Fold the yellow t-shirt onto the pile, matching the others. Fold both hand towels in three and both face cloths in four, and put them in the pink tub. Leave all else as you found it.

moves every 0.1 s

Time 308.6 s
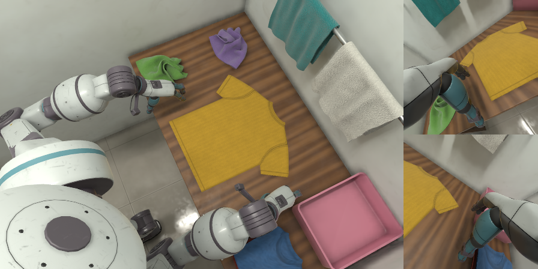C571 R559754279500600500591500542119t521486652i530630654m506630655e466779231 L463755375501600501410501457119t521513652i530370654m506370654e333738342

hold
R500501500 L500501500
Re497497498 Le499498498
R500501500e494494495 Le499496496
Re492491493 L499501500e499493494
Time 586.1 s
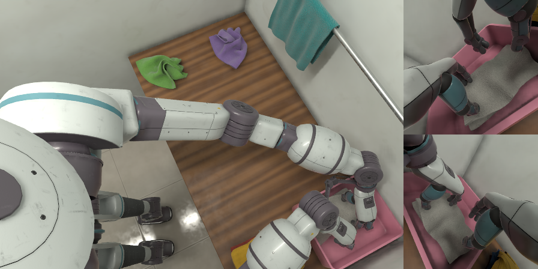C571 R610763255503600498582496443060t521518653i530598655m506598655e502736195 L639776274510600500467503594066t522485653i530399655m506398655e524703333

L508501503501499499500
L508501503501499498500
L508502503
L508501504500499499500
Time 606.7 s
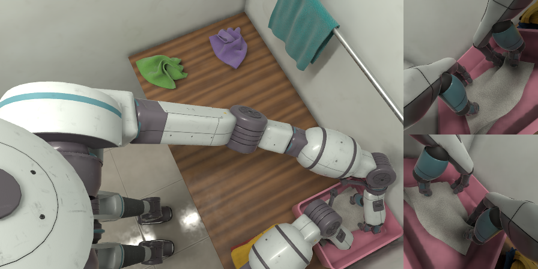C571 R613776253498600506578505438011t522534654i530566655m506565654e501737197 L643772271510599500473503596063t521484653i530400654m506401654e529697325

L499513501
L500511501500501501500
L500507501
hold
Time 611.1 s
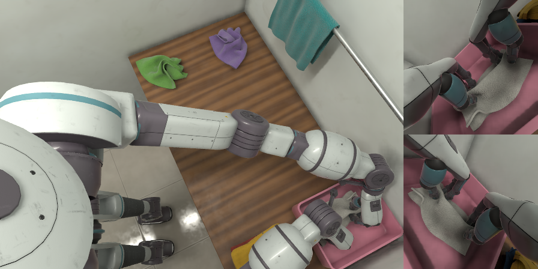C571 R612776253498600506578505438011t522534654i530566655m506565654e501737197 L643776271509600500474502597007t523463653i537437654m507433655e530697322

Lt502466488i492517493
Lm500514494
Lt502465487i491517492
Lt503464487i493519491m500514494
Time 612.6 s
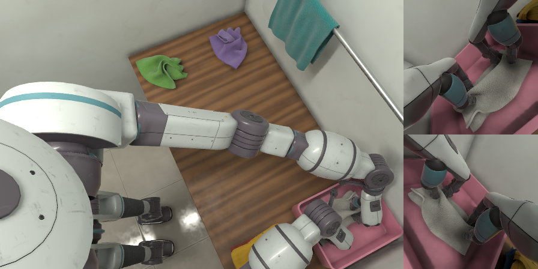C571 R613776253498600506578505437011t522534654i531566655m506565654e501737197 L642776271509600500475502597006t520462653i528435655m506436655e530697322

R496493505500500498500 L502493498502500499500
R495489507500500497500i498475489 L502488498502500499500
R495487507499500498500 L501485499502500498500e500497511
R495485507499500498500 L501484501e500497513
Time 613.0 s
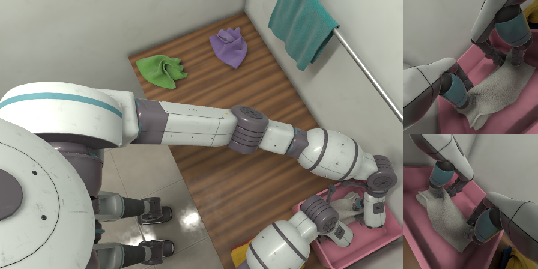C571 R611771255502600506578502437011t521535654i530567656m506565654e500737198 L643771271511599503475500597006t520462653i528435655m506436655e529697325

R495484508500500498500t504538487 L500484502501501499500t505464487
R495484507500500499500 L499483503m501513493
R496482506499500499500m500489496 L500480505499500499500
R497480507499499499500t504538486m500489495 L499479507i501523490
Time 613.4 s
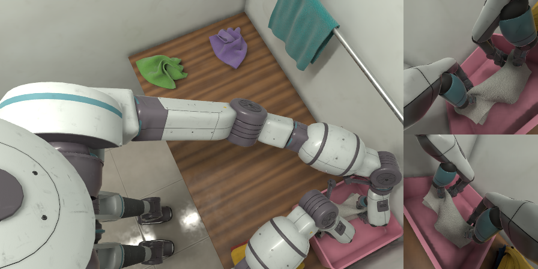C571 R610764258505600505578499437011t521535654i530567656m506565654e500737199 L643764272512599503476500597006t520462654i528435655m506436655e529696331

R495480507i499473488m501488495e506496501 L497479509
R495478507499499500500t504539486 L496477511499500500500m501514493
R496478507499499499500 L496477511498500500500
R495481509499499499500 L495480512498500500500
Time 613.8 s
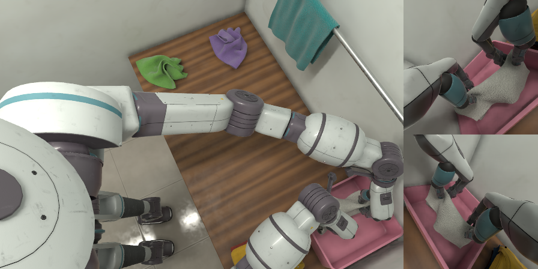C571 R608754261507600504579497438010t521535654i529567656m506565655e503736200 L641754276512599501476502597006t521462654i530436655m506436656e527696338

R495482510i499472488m500488494 L495482512498500499500
R495484511499500499500 L495484513498501499500
R494487512498500499500 L495487513498501500500
R493491513498500499500t504540486m502488494 L494489514498500500500
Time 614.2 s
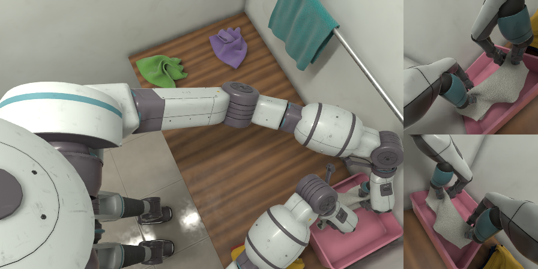C571 R606748266509600502579494439010t521535654i530566656m504564655e504735203 L638748281513599498476505597006t521462654i530436655m506436656e524696345

R493492513499500498500 L494491514497500500500
R495495509499500499500 L496494510i499523490
Rt504540485m501487494 L499497504
R500500500
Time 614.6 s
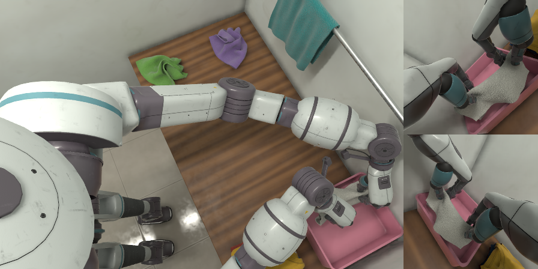C571 R605746269510599501579493439010t521535655i530566656m505565655e505734206 L637746284514599496477507597006t520463654i529436655m506436656e522697349

Lt505463486
Rt504541485 Lm501514493
hold
hold
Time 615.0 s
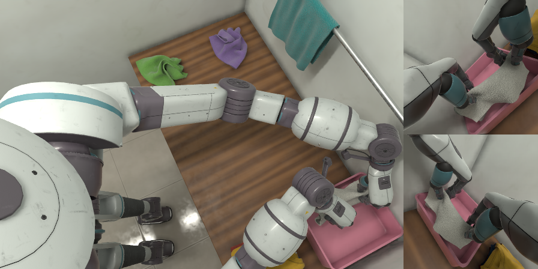C571 R605746269510600501579493439010t521535655i530566656m504564655e505734206 L637746284513599496477507597006t520463654i529436655m504436656e522697349

Rm503487493 Lt505462486i500523489
hold
hold
hold
hold
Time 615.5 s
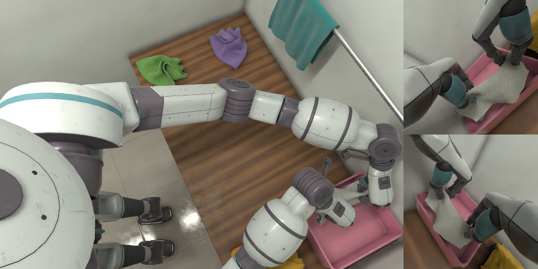C571 R605746269510600501579493439010t522535655i530566656m507564655e505734206 L637746284513599496477507597006t520463654i529436655m504436656e522697349

R498497498t503538486i498475489m500488494 L500498499500500499500
R498494496499499500500t501523493i499491496m499501497 L500497498
R497493494498499500500t500500498i499513500m499511498e504498492 L500496497499499499500
R497494495498499500500t499489499i498521499m499528501 L500496497499499499500e499499504
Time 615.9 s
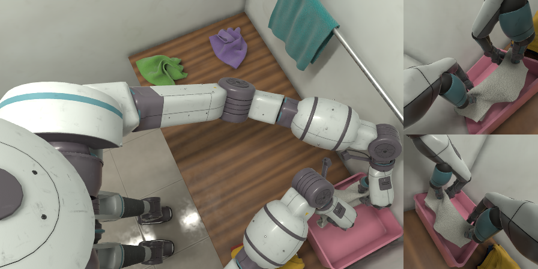C571 R604744267510599499579491439019t522535654i530576657m506573654e505734204 L637744283515599495476508597006t520462654i529436655m504436656e522697350

R497495496498499500500t499487499i499520499m500523500 L500496497499499499500
R498495498499498500500t499488499i500517497m500518499 L501495497499500498500
R497497498499498500500t500496499i500506498m500504498 L499496497499500498500
R497499497499498500500t500501500i500500499m500499500 L499496497
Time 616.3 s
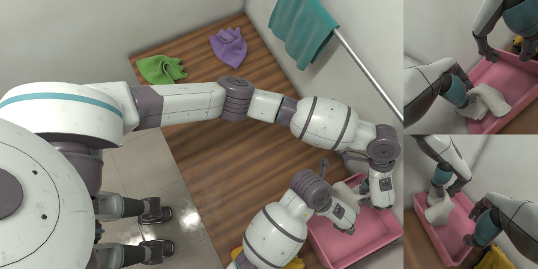C571 R603742266510599498581490442050t521523653i530593654m506594654e506734202 L637743282517598494476510597006t520462654i529436655m504436656e522697351

R497498498 L499495496499499499500
R497498498499499500500i500498501m500498501 L500495495498499499500
R494496499498498499500m500499500 L499496496
R492495499498496498500 L500495497499500499500
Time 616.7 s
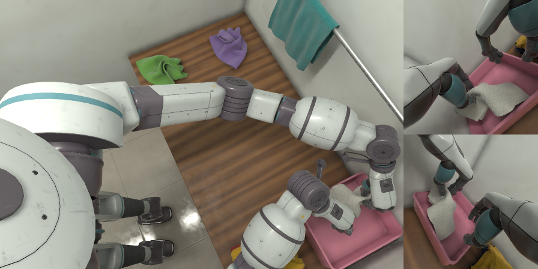C571 R601741265512599496582488444045t521525653i530591655m506591655e505734200 L637740280518598493475512596006t520462654i529436655m504436656e521698351

R490494499498496498500 L500496497499500498500
R489495498498496498500 L499497496
R490495499497496498500 L499497496499499499500
R491495499497496498500 L500496497499499499500
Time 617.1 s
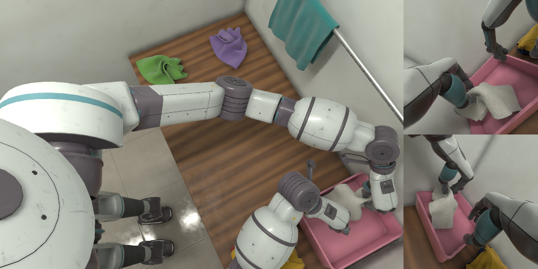C571 R597738265515599493585483450045t521525653i530591655m506591655e504735196 L637739278520598492475514596006t520462654i529436655m504436656e521698352

R494497500
hold
hold
L500500500
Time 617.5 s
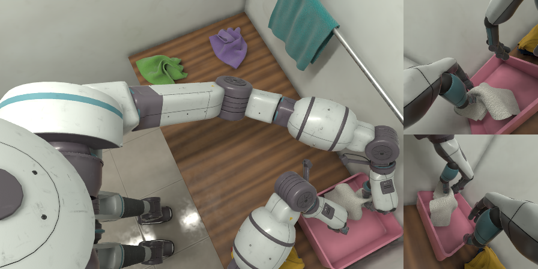C571 R596738265516598492585482451045t521525653i530591655m506591655e503735195 L637739278520598491475514596006t520462654i529436655m504436656e520698352

hold
hold
R500499500
hold
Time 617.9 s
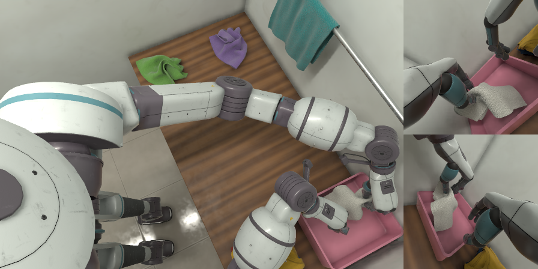C571 R596738265516598493585482451045t521525653i530591655m506591655e503735195 L637739278520598491475514596006t520462654i529436655m504436656e520698352

hold
hold
R500500499
R498501498500499499500
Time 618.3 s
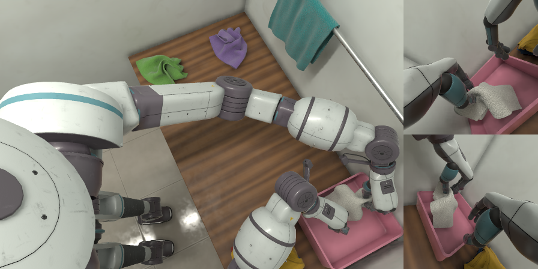C571 R596738264516598493585482451045t521525653i530591655m506591655e503735195 L637739278520598491475514596006t520462654i529436655m504436656e520698352

R495503496499497497500
R489506494498495496500
R482508491498492494500
R474510490497489492500
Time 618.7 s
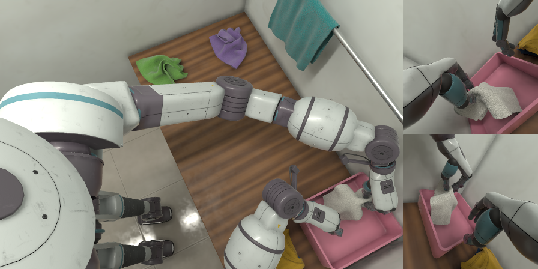C571 R592740262522597492587476458045t521525653i530591655m506591655e499737188 L637739278520598491475514596006t520462654i529436655m504436656e520698352

R467511489497487491500
R460510491497485491500e463509457
R454508493497484492500e460507456
R451506495497483492500e461503455
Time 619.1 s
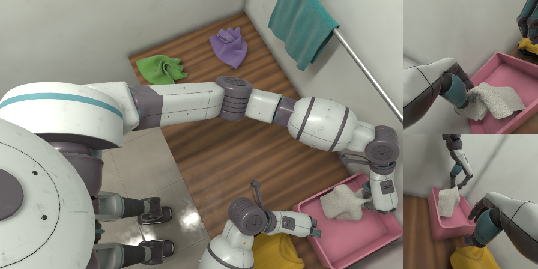C571 R574743258538592493590461481045t521525653i530591655m506591655e484741170 L637739278520598491475514596006t520462654i529436655m504436656e520698352

R450503497498484493500
R452501498499485495500
R457498499500487496500
R465498500500489497500
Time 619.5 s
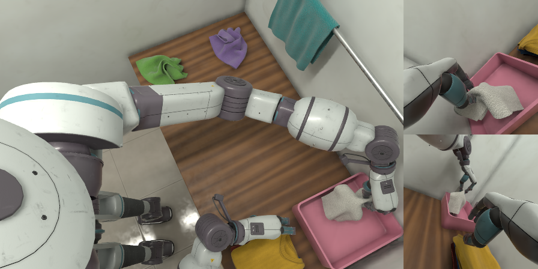C571 R555743258546589500589454500045t521525653i530591655m506591655e470740154 L637738278520597491475514596006t520462654i529436655m504436656e520698352

R476499500500493498500
R488500500500496500500 L500500500
hold
hold
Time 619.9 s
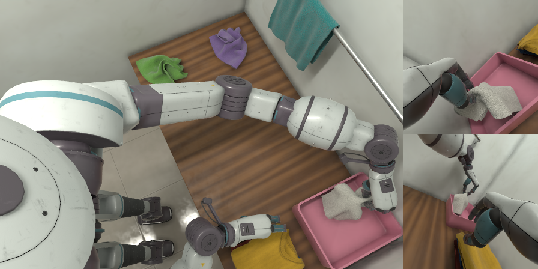C571 R550743259547588503588453505045t521525653i530591655m506591655e466738149 L637738279520597491475514596006t520462654i529436655m504436656e520699352

hold
hold
L500497493500499497500
L499493488501498495500
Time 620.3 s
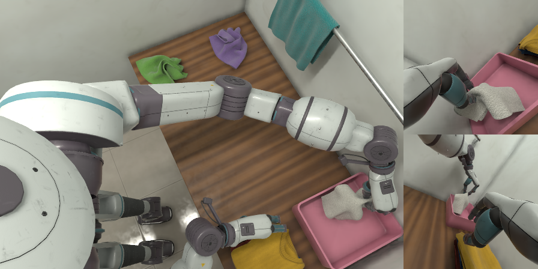C571 R550743259547588503588453505045t521525653i530591655m506591655e467738149 L636737277523597491474515595006t520462654i529436655m504436656e520699352

L498490486501497494500
L497490486501496494500
L495491485501496493500
L493491485502496493500
